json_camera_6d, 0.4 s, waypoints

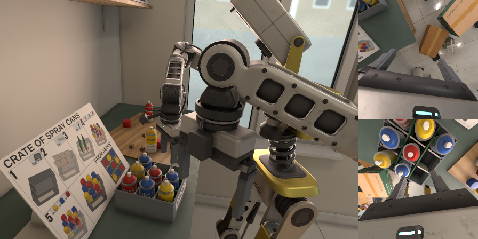R -36 116 793, -6 92 38, -49 -36 80, 63. L 50 116 402, -6 92 38, 68 32 -66, 110. Base. Camera 566, 6 -92 -38
{"right": {"position": [-0.036, 0.116, 0.793], "rotation": [-0.871, 0.137, -0.471, -0.487, -0.359, 0.796], "gripper": 0.063}, "left": {"position": [0.050, 0.116, 0.402], "rotation": [0.733, -0.221, 0.644, 0.678, 0.318, -0.663], "gripper": 0.110}, "base": [0.000, 0.000, 0.000]}

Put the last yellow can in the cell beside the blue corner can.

{"right": {"position": [-0.086, 0.046, 0.931], "rotation": [-0.871, 0.141, -0.470, -0.488, -0.359, 0.796], "gripper": 0.063}, "left": {"position": [0.049, 0.116, 0.402], "rotation": [0.733, -0.221, 0.644, 0.678, 0.317, -0.663], "gripper": 0.110}, "base": [0.000, 0.000, 0.000]}
